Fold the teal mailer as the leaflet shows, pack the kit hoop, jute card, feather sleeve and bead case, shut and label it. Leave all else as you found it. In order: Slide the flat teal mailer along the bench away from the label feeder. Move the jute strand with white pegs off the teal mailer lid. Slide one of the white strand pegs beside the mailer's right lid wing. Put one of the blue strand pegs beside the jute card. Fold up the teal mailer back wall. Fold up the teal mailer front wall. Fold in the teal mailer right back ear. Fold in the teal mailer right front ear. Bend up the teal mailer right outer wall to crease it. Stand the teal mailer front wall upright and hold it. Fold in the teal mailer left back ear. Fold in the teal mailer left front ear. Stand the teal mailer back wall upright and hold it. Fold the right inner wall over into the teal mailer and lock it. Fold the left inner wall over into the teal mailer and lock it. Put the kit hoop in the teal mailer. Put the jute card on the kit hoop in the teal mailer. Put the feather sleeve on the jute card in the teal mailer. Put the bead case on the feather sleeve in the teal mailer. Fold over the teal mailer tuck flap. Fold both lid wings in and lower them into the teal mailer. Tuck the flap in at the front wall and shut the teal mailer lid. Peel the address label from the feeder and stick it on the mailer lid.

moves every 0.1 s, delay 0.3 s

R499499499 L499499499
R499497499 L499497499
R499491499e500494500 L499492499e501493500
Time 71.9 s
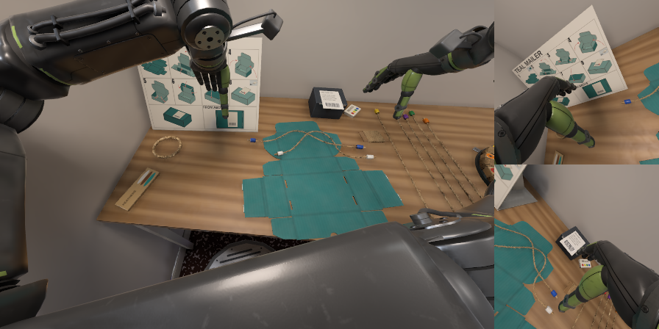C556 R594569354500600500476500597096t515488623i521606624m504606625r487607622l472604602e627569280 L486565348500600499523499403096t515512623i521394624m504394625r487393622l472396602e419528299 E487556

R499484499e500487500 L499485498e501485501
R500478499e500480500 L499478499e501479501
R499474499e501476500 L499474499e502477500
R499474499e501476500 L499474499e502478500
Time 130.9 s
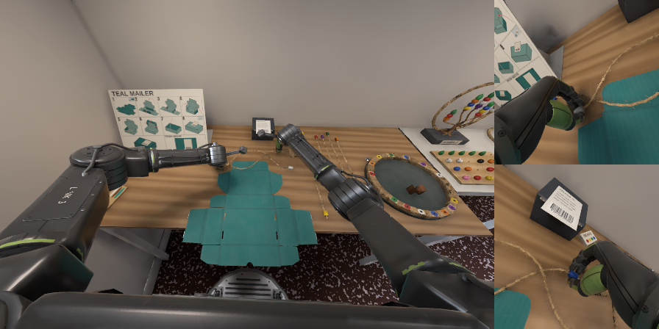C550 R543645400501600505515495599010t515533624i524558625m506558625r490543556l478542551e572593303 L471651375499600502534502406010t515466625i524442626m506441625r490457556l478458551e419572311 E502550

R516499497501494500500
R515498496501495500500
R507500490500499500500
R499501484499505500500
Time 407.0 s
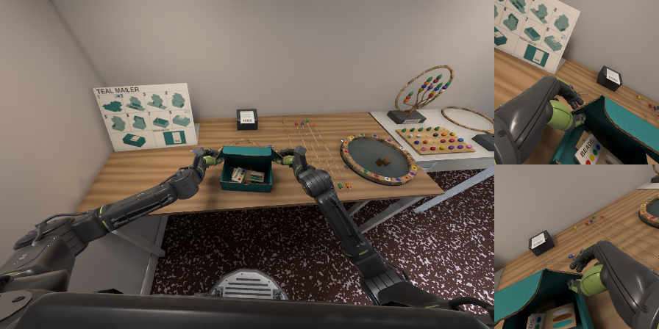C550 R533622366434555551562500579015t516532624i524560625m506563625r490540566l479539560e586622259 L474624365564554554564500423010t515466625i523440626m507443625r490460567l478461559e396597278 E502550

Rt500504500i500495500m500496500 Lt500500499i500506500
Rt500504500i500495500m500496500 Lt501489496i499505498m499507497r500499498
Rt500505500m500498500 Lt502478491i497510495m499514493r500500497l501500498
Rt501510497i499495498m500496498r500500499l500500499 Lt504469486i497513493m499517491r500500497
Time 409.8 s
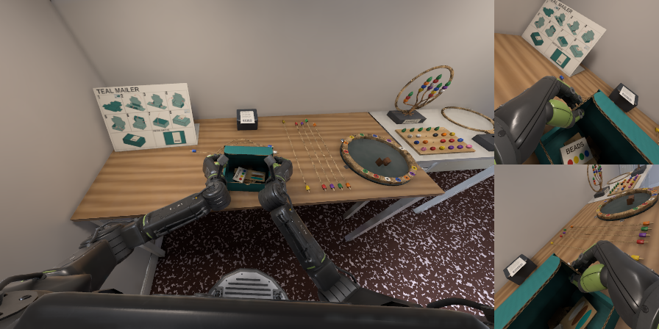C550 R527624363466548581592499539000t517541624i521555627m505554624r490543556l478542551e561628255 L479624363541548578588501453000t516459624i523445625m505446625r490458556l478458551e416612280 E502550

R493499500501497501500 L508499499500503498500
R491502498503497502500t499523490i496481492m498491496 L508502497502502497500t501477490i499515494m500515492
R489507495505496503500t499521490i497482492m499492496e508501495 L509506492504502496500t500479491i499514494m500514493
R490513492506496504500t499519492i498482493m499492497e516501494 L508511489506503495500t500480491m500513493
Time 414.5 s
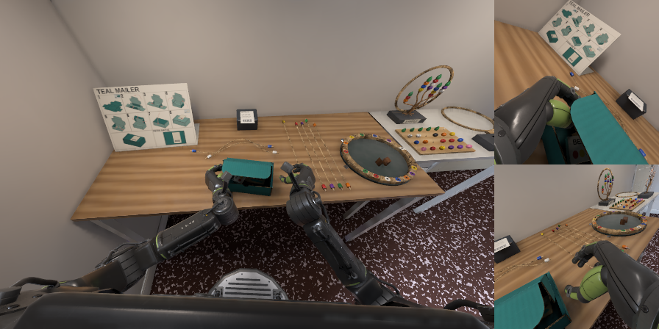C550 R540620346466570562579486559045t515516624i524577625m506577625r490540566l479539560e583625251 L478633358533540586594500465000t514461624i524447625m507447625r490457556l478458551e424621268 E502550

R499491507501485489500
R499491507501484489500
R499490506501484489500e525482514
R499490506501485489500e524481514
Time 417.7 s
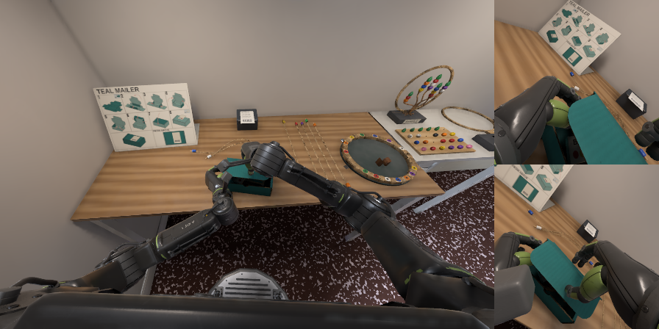C550 R503614349496599517479483596045t515517624i524577625m506577625r490540566l479539560e578600297 L479633358533540585594500465001t514462625i523447625m506447625r490457556l478458551e424621268 E502550

Lt500510499i500491500r500503504l500502503
Lr500502506l501502506
Rt501500501 L500499499r500501503l500500504
Lt501502500r500500502l500500503
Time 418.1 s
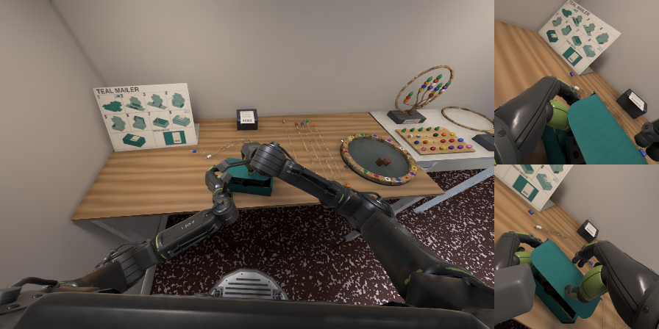C550 R503614349496599516479483596045t515517624i524577625m506577625r490540566l479539560e578600297 L478633358533541585593500465017t514470624i524438625m506438625r490459558l478459553e424621268 E502550

Lt501501501r500500502l500500502
Rt501499500 Lt501500501i500499500
Lt501499501r500500502
Lr500500502l501500501
Lt500498500r500500502
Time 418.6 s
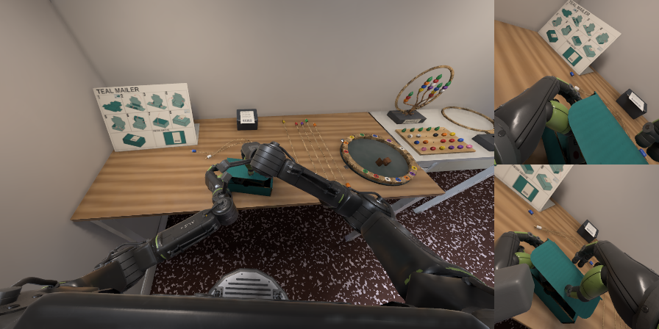C550 R503614349496599516479483596045t515517625i524577625m506577625r490540566l479539560e578600297 L478633358533540585593500464023t515474624i523435625m506435625r490460564l478460558e424621268 E502550

L498497492r500500502
L495495479l500501501
L493494470t500498500
L493494468t500499500e487500484
L488493477496503501500
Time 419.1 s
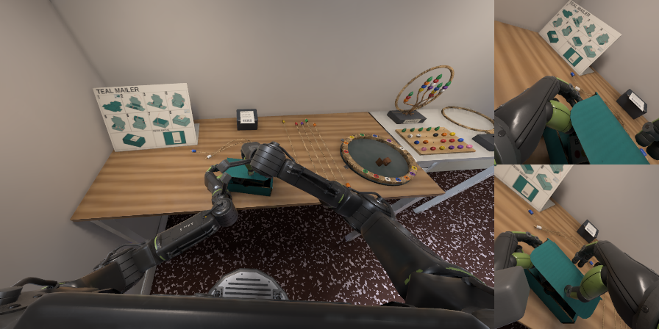C550 R503614349496599516479483596046t515516625i524577625m506577625r490540566l479539560e578600297 L477632354533541585593500465022t515472625i523435625m506435625r490460566l479460559e422621265 E502550

L480490489491507503500
L474488499487510504500
L474488505486511504500t500501500i500499500m500498500
Rt499500499 L477489509488512505500t500513500i500487500m500486500
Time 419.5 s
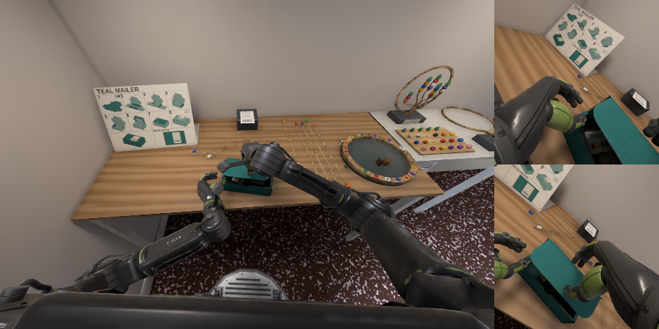C550 R503614349496599517479483596046t516516625i524577625m506577625r490540566l479539560e578600297 L472629344536546581592499460021t515471625i523435625m506435625r490460566l479461560e413619260 E502550

L482490510491515506500t500515500i500485500m500484500e466469511
Rt500501499 L487492510495516507500m500488500e469469509
L493494510499517507500
Rt500502500 L497496511501517507500
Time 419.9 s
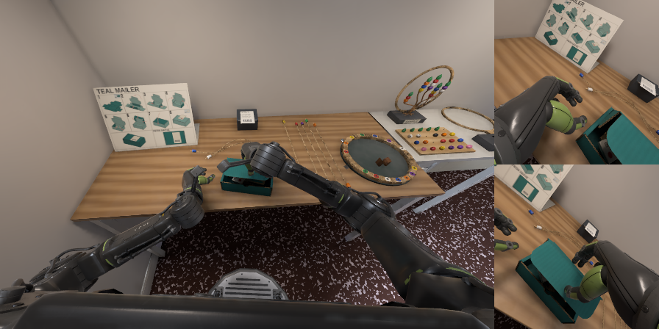C550 R503614349496599516479483596047t515515624i524577625m506577625r490540566l479539560e579600297 L462626347545562564583497444041t515481625i523425625m506424625r490460566l479461560e398608263 E502550

L499496511503517508500
Rt500502501 L499496511503518508500
L499496510503518507500
L499495511503517507500
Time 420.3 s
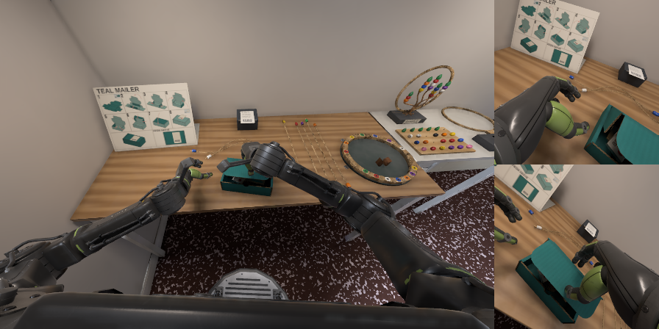C550 R503614349496599516479483596046t515516624i524577625m506577625r490540566l479539560e579599297 L461624352553567551566505425051t515486625i523420625m506420625r490460566l479461560e389597265 E502550

L499496510503517507500
L500495510503517507500
L500496511503518507500
L499496511503518508500e494478512
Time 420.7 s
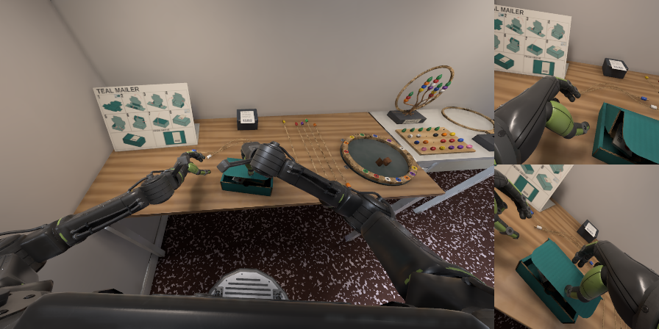C550 R503614349496599516479483596045t515516625i524577625m506577625r490540566l479539560e579599297 L460623356558571539543514411051t515486625i523420625m506420625r490460566l479461560e384589266 E502550

L499496511503517508500e494476513
L500495510503517507500
L500495510503518507500
L500496510503517507500
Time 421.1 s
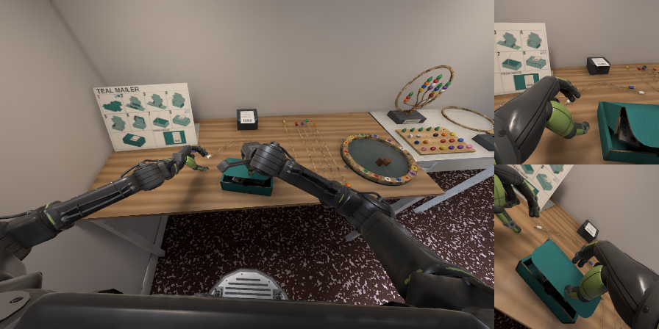C550 R503614349496599516479483596045t515517625i524577625m506577625r490540566l479539560e579599297 L460622361558577527517521404051t515486625i523420625m506420625r490460566l479461560e382580271 E502550

L500496510503516507500
L501496508502514506500
L501496506502510504500
L501498503501507503500
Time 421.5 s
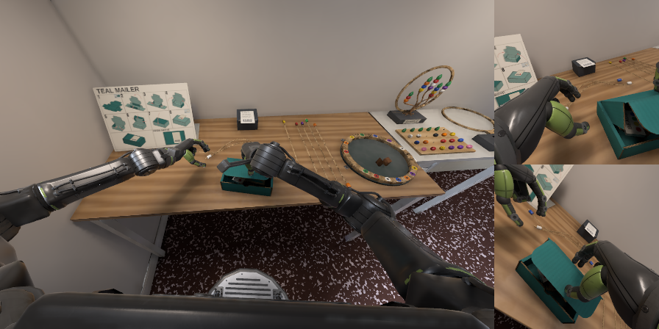C550 R503614349496599516479483596045t515517625i524577625m506577625r490540566l479539560e579599297 L459622365556581515489526404051t515486625i523420625m506420625r490460566l479461560e381569279 E502550

L501498501501506503500
L500497503501505503500e505484510
Rt501500499 L500498503501505503500
L502498504502508504500
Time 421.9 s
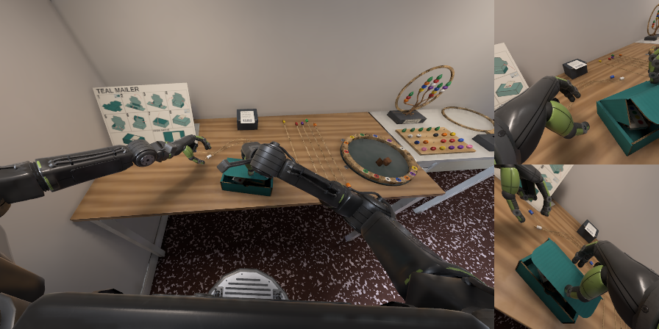C550 R503614348496599516479483596045t515517625i524577625m506577625r490540566l479539560e579600297 L459621367554584511476527407051t515486625i523420625m506420625r490460566l479461560e383558285 E502550

L503498506502513506500
L505496508503517507500
L508497509504518507500
L510498509505518507500
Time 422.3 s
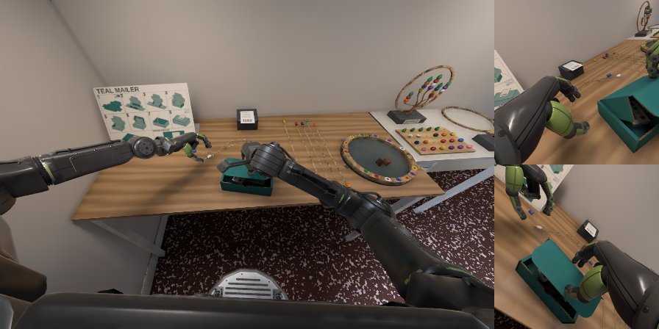C550 R503614348496599516479483596045t515517624i524577625m506577625r490540566l479539560e579600297 L459621369550586507466527410051t515486625i523420625m506420625r490460566l479461560e384560286 E502550

Rt500500501 L512500508505517508500
L514501507506517508500
L517501507506517508500
L519502507506517508500
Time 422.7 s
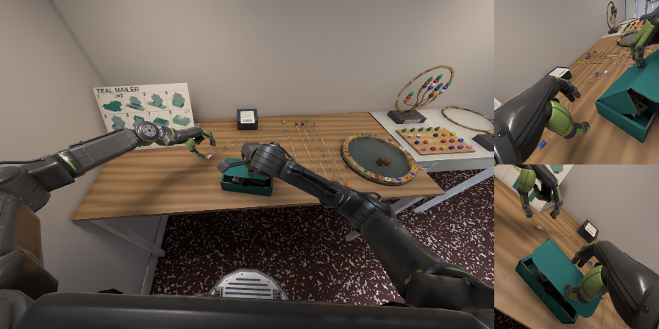C550 R503614348496599516479483596045t516517624i524577625m506577625r490540566l479539560e579600296 L461620373542591500442527423051t515486625i523420625m506420625r490460566l479461560e389567290 E502550

L522503507506516508500
Rt499499500 L523504506506516508500
L524504506507516508500e528498520
R501499499 L524504506507516508500
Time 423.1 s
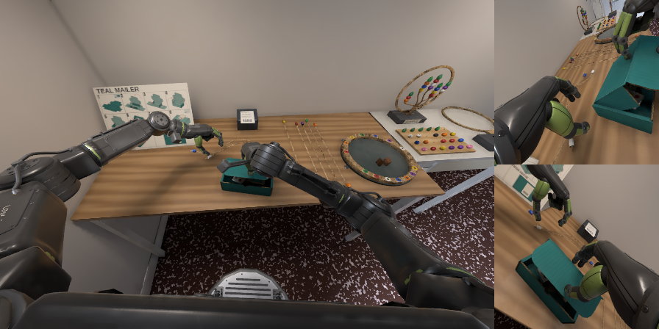C550 R503614348496599516479483596045t515517625i524577625m506577625r490540566l479539560e579599296 L469622377530595498420524446051t515486625i523420625m506420625r490460566l479461560e401570301 E502550

L524505506507516508500
L524505506507516508500
L524505505507516508500
L524504505507516508500
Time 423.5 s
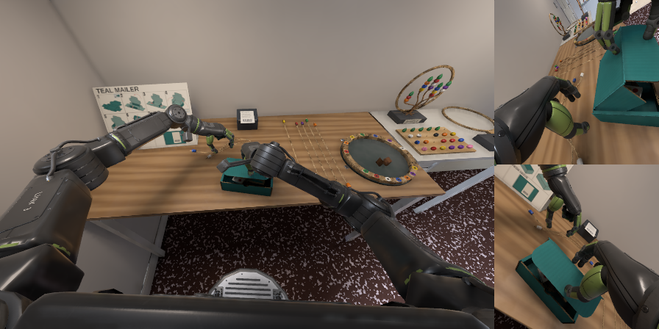C550 R503613348496599516479483596045t515516625i524577625m506577625r490540566l479539560e579599296 L479625380519598501407518469051t515486625i523420625m506420625r490460566l479461560e413569309 E502550

L523504505507516508500
L524504505506516508500
L523505505506516508500
L519504504505514506500
